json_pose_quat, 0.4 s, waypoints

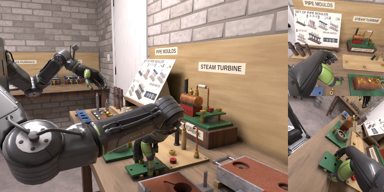R 491 -280 870, 0 1 -100, -2 100 1, 60, tips 15 9 124, 24 84 125, 6 84 126, -10 40 66, -22 39 60. L 457 188 1058, 23 -60 -77, -93 -36 0, 62, tips 15 -8 124, 21 -85 125, 4 -86 126, -13 -86 122, -28 -88 109. Camera 252 -819 1196, 40 90 -18, 91 -41 -1
{"right": {"position": [0.491, -0.280, 0.870], "rotation": [0.001, 0.008, -1.000, -0.004], "gripper": 0.060, "thumb": [0.015, 0.009, 0.124], "index": [0.024, 0.084, 0.125], "middle": [0.006, 0.084, 0.126], "ring": [-0.010, 0.040, 0.066], "little": [-0.022, 0.039, 0.060]}, "left": {"position": [0.457, 0.188, 1.058], "rotation": [0.195, 0.774, -0.533, 0.281], "gripper": 0.062, "thumb": [0.015, -0.008, 0.124], "index": [0.021, -0.085, 0.125], "middle": [0.004, -0.086, 0.126], "ring": [-0.013, -0.086, 0.122], "little": [-0.028, -0.088, 0.109]}}

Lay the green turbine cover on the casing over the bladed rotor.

{"right": {"position": [0.491, -0.280, 0.869], "rotation": [-0.001, 0.008, -1.000, -0.008], "gripper": 0.039, "thumb": [0.016, 0.025, 0.123], "index": [0.023, 0.076, 0.125], "middle": [0.006, 0.076, 0.124], "ring": [-0.010, 0.040, 0.063], "little": [-0.021, 0.040, 0.058]}, "left": {"position": [0.458, 0.189, 1.058], "little": [-0.027, -0.087, 0.109]}}
